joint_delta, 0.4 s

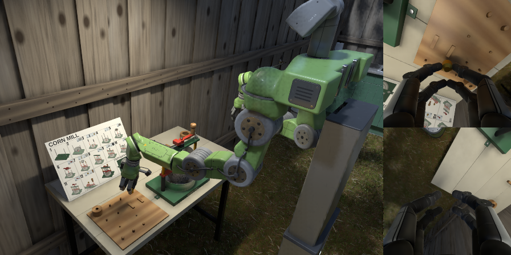R joints 23 -25 94 48 118 144 63, 458 -377 290, 8 -12 -99, 82 57 0, 19, tips 18 -18 146, 18 18 146, -18 18 146, -18 -18 146. L joints 9 7 51 32 26 -97 -39, 602 296 99, 15 9 -98, -50 86 0, 17, tips 18 16 147, 18 -17 146, -18 -7 143, -18 6 143. Torso joints 810. Base. Camera -211 862 932, 56 -69 -46, -75 -66 7

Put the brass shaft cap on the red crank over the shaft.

R500501499500501499501501t500500500i500500500m500500500r500500500 L463421646555612340375484t500483492i500525489m500515493r500485493 B500500500
